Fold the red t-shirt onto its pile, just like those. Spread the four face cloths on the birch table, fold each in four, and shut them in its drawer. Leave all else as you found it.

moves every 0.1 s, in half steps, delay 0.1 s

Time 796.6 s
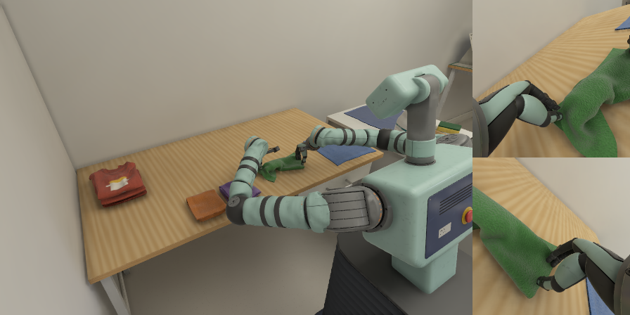C533 R567680511493600499473499596030t513518604i518561606m503561605e651647497 L519677497524597509536500407000t514469605i518456606m504457604e499649399

R501502498
R501502498
R501502498
hold
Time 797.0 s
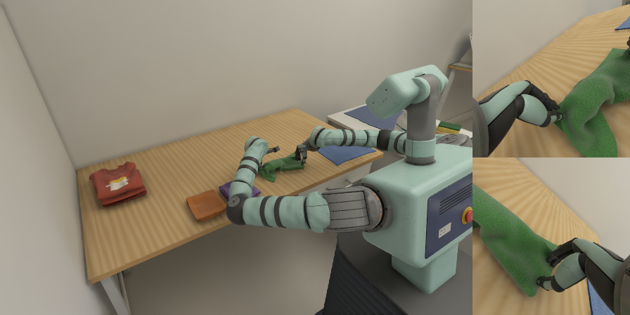C533 R567681511493600499473499596030t513518604i518561606m503561605e651648497 L519677497524597509536500407000t514469605i518456606m504457604e499649399

R502502497
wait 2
R503500499t500499500
Ri500500499
Rm500499500
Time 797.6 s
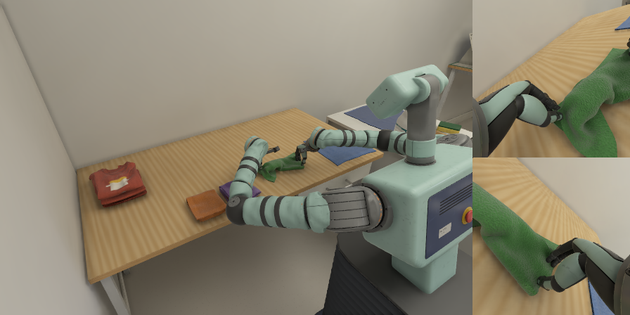C533 R567682511493600499473499596029t513519604i518561605m503561605e651648497 L519677497524597509536500407000t514469605i518456606m504457604e499649399

R501500498
hold
Rt500499500
Rt500502501i500499501m500497500
Rt500504500i500497501m500495500
R503502499m500495500
Rt500506500i500495500m500495500
R501500498i500494500m500495500 L500498500
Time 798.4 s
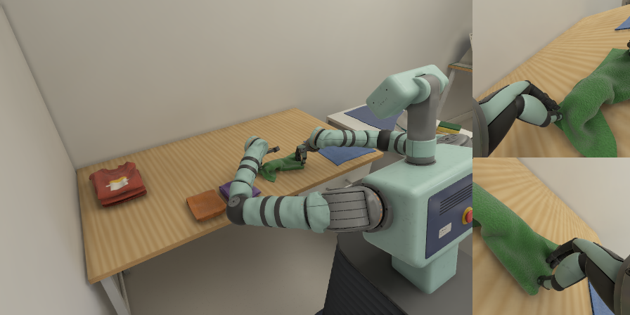C533 R567682511493600499473499596025t512520605i518559606m503557605e651648497 L519677497524597509536500407000t514469605i518456606m504457604e499649399

R501500498t500505500i500494500m500495500
Rt500505500i500494500m500495500
R503502499t500506500i500494500m500495500
Rt500506500i500493500m500495500
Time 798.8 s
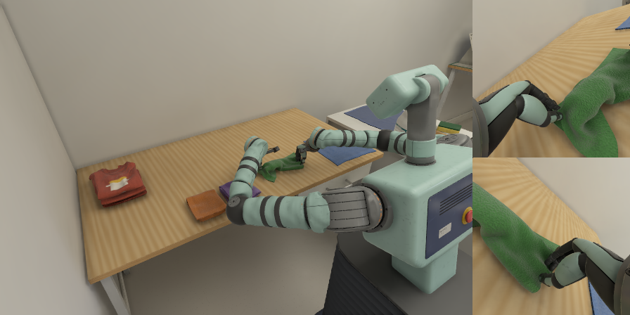C533 R567682511493600499473499596015t513525605i518553606m503551605e651648497 L518678497524597509536500407000t514469605i518456606m504457604e499649399

Rt500506500i500493500m500495500
Rt500507499i500492499m500495499
Rt500508499i500491498m500494499
Rt500503499i500496499m500494500
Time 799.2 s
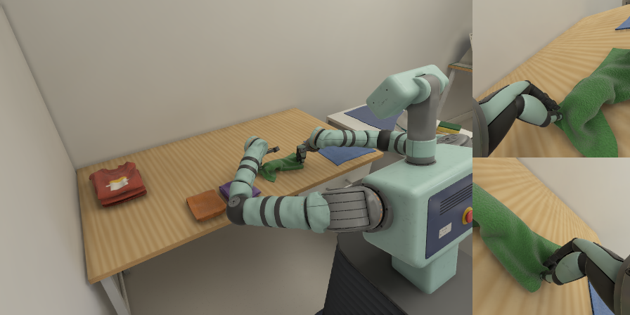C533 R567682511493600499473499596006t513529606i518548607m503547606e651648496 L518677497524597509536500407000t514469605i518456606m504457604e499649399

Rt500502499
Rm500494500
Rt501516495i499490496m500496497
R502502497t503529488i498482492m501492495
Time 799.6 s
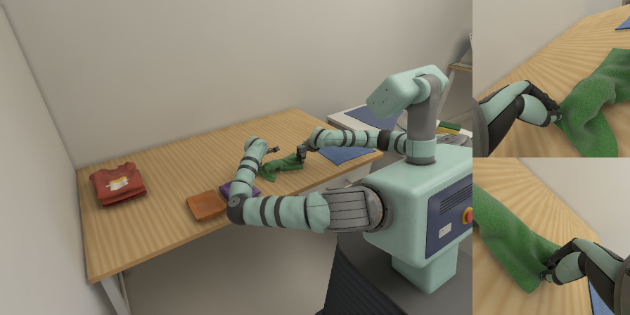C533 R567682511493600499473499596002t513529605i518545606m503543606e651648497 L518678497524597509536500407000t514469605i518456606m504457604e499649400

Rt505538479i497476487m501490492
Rt505536480
Rt505536480i497477487m500489493
hold
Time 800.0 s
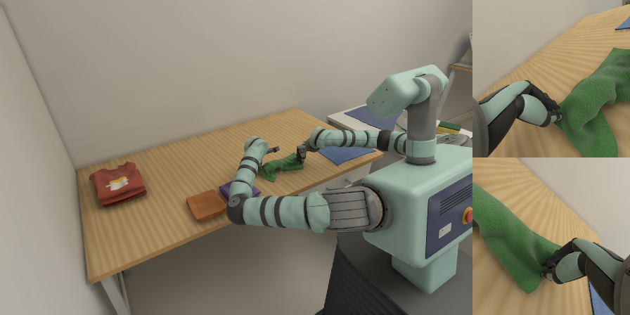C533 R567682511493600499473499596000t513532605i518544606m505543605e651648496 L519677497524597509536500407000t514469605i518456606m504457604e499649400

hold
R501502498
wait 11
R501488498 L501488498
R503474499497500501500 L503478499
R503462499 L504470497497498501500
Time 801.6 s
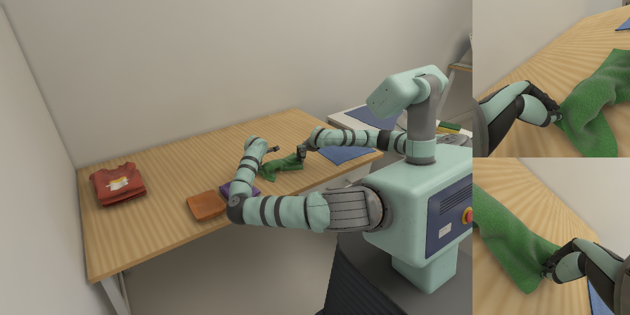C533 R567680511493600498473500596000t513532605i518544606m505543605e651647497 L518676497524597509536500407000t514469605i518456606m504457604e498648400

R505458498498498499500 L505468496
R507456499497498498500 L505466496
R507452499497498498500 L506464494497498501500
R507452499497496498500 L507462495496498500500
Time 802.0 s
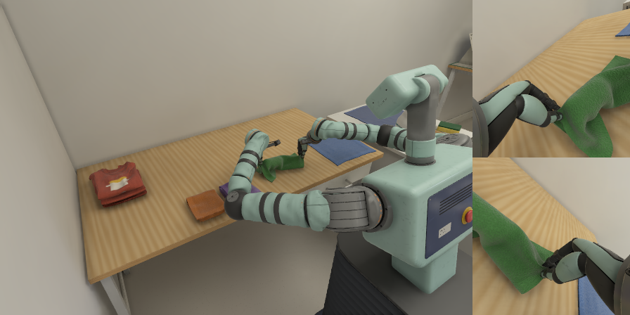C533 R568672511493600496472502596000t513532605i518544606m505543605e651644498 L519670496524597508537498407000t514469605i518456606m504457604e498645401

R510450499497496498500 L510458494496498500500
R517448498495496497500 L516454488496498500500
R523444496495494497500 L523448483496496500500
R527444492495492497500 L531444481495496502500
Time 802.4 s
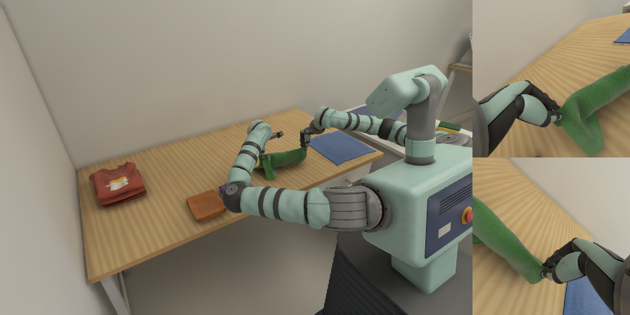C533 R571661511496600493469505595000t513532605i518544606m505543605e652637500 L522660494524597505539495408000t514469605i518456606m504457604e497639402

R534446489495490497500 L538446477493496501500
R536456488495490497500 L542456473493496501500
R537468486495492497500 L543466471493496501500
R541478484496492495500 L546480471493496501500e504482514
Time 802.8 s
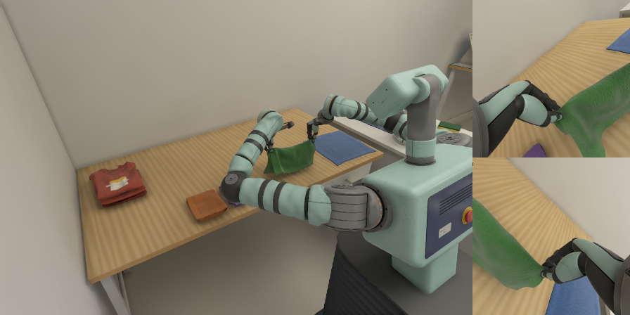C533 R578651509498599489462510592000t513532605i518544606m505543605e657629502 L530650489523597501543491410000t514469605i518456606m504457604e496631404

R544488483494490494500 L550488468491496500500e506486515
R546492480494490494500 L555492467492496498500
R549494477494492494500 L557492463494494499500
R550496473493492496500 L557494459491494500500
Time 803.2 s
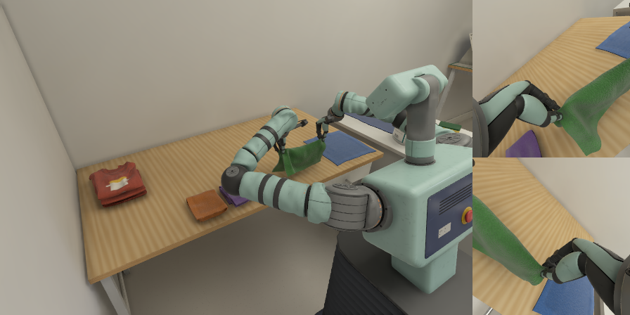C533 R588649505503599485456514589000t513532605i518544606m505543605e666626503 L541649482523597497546486412000t514469605i518456606m504457604e496626407

R545494468493492496500e536498497 L554494457490496497500
R539496462494496494500e526494498 L546496455490498497500
R533498457492498493500 L536498451490500497500
R532502451490498494500 L535502446490500494500
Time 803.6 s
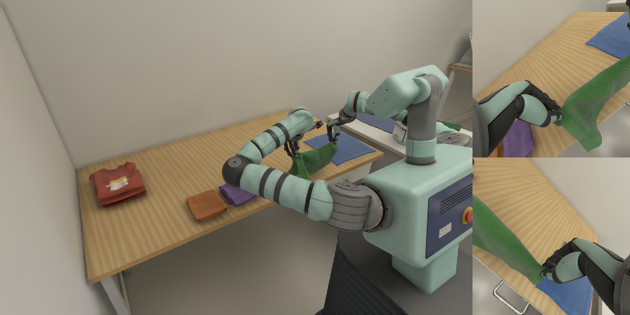C533 R598649497506598481453520586000t513532605i518544606m505543605e675624503 L552648472524597491548480415000t514469605i518456606m504457604e497619408

R531506444488500493500 L535508442490500492500
R532512442488500493500 L532512442488500493500e497500494
R529518448490500494500 L528516449488500493500
R521520462491500495500 L520520463491500495500
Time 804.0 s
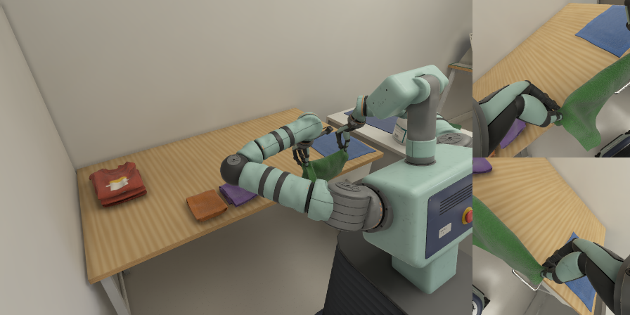C533 R605651485511596473453529584000t513532605i518544606m505543605e679620502 L559651460529594484547471417000t514469605i518456606m504457604e496616407

R513522477e503520499 L513524477495500497500
R505526487497500498500e500530500 L507528488
R501532494e498532499 L503530495
R502536497e501536498 L502534497
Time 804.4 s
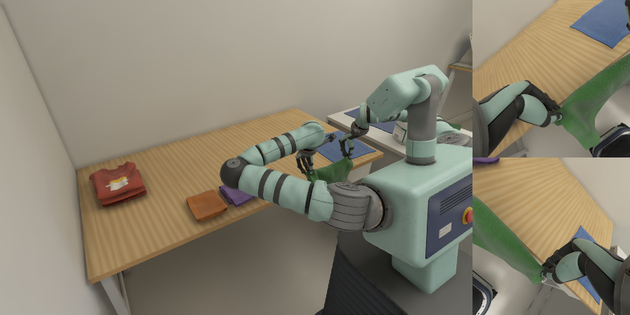C533 R607658481513594470454533583000t513532605i518544606m505543605e681623502 L562657455531593481547468418000t514470605i518456606m504457604e496619406

R502538497e502538497 L502538497
R502536497e505538496 L502536497
R501532498 L501532498
R501518498 L501520498
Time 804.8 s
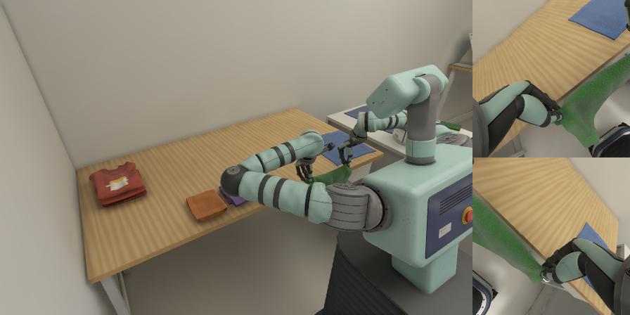C533 R607666481513594469454533582000t513532605i518544606m505543605e681630501 L562666455531593481547468418000t514470605i518456606m504457604e496626406

hold
hold
hold
hold
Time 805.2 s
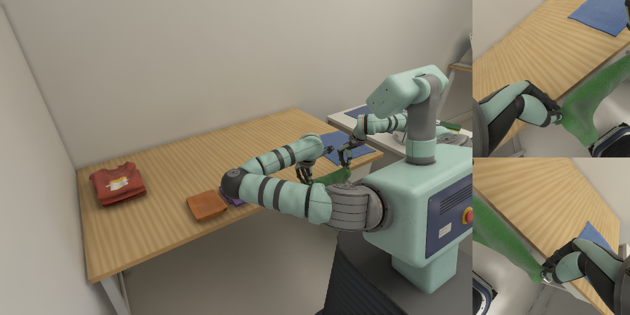C533 R607668481513594469454533582000t513532605i518544606m505543605e682632500 L562668455531593481547468418000t514470605i518456606m504457604e496628405

hold
hold
hold
hold
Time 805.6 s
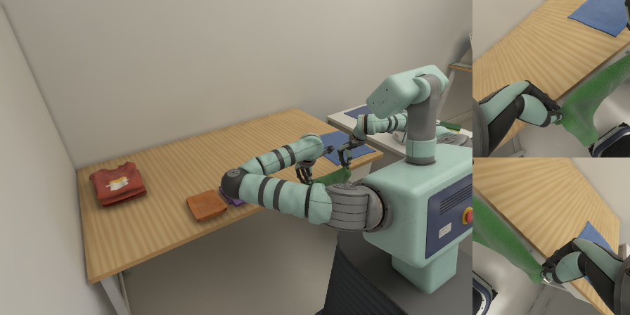C533 R607668481513594469454533582000t513532605i518544606m505543605e682632500 L562668455531593481547468418000t514470605i518456606m504457604e496628405

hold
hold
hold
hold
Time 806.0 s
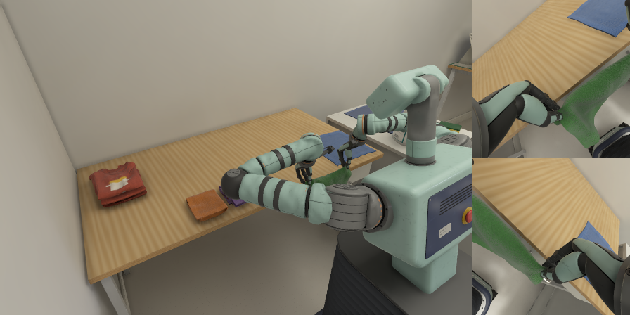C533 R607668481513594469454533582000t513532605i518544606m505543605e682632500 L562667455531593481547468418000t514470605i518456606m504457604e496628405

hold
hold
hold
hold
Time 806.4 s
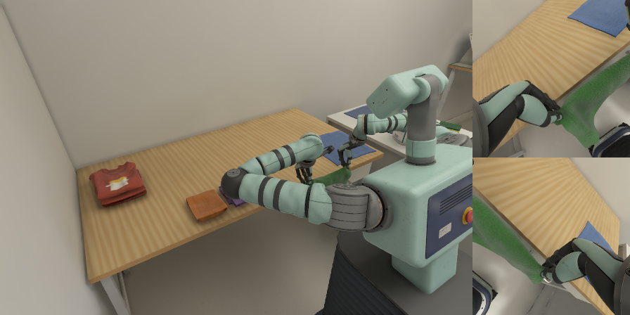C533 R607668481513594469454533582000t513532605i518544606m505543605e682632500 L562667455531593481547468418000t514470605i518456606m504457604e496628405

hold
hold
hold
hold
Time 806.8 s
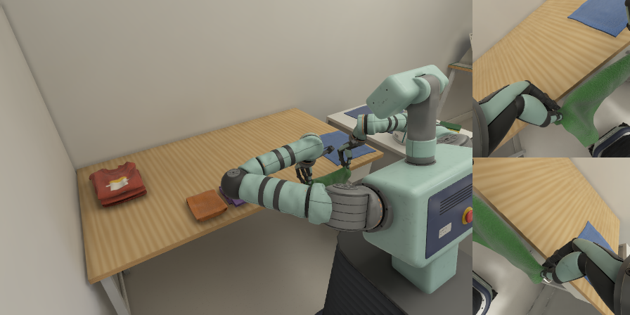C533 R607668481513594469454533582000t513532605i518544606m505543605e682632500 L562667455531593481547468418000t514470605i518456606m504457604e496628405

hold
hold
hold
hold
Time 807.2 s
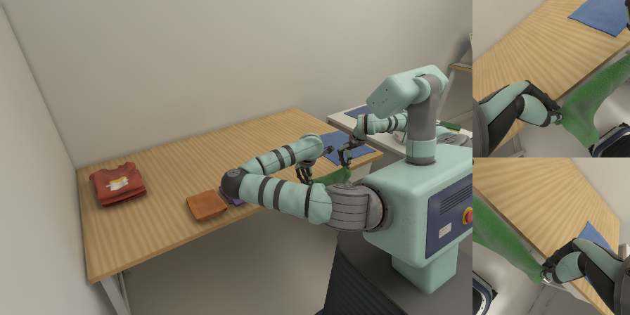C533 R607668481513594469454533582000t513532605i518544606m505543605e682632500 L562667455531593481547468418000t514470605i518456606m504457604e496628405

hold
hold
hold
hold
hold
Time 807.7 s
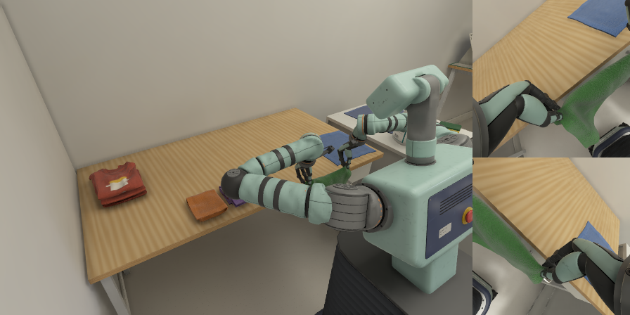C533 R607668481513594469454533582000t513532605i518544606m505543605e682632500 L562667455531593481547468418000t514470605i518456606m504457604e496628405

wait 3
R499454497 L499454497
R499408497 L499408497
R501386498e491414504 L502386497e504418505
R502384497e491420500 L502384497e508422502
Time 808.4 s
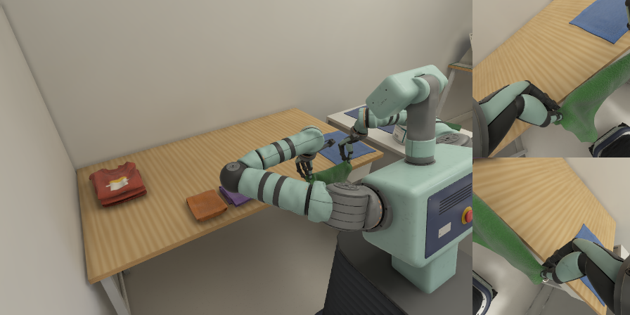C533 R607655481513594470454533583000t513532605i518544606m505543605e681618502 L562655455531593481547468418000t514470605i518456606m504457604e496615406

R501418498 L501418498e506448501
R501478498 L501478498498500499500
R502600497495500497500 L502600497495500497500
R506694490491500495500e507658495 L505694491491500495500e495654497
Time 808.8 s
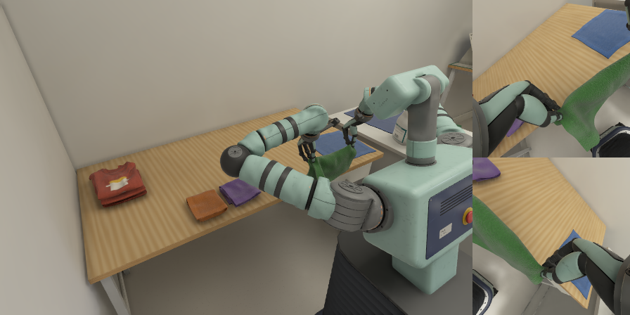C533 R608643480513594470454533583000t513532605i518544606m505543605e680612501 L562642455531593481547467418000t514470605i518456606m504457604e497609406

R506646490493500496500e508628490 L506646490493500496500e499624493
R502530492500500500500 L504530493
R498388499507500504500 L500388500505500503500
R497296505509500505500e488348505 L497298505510500506500e506352506
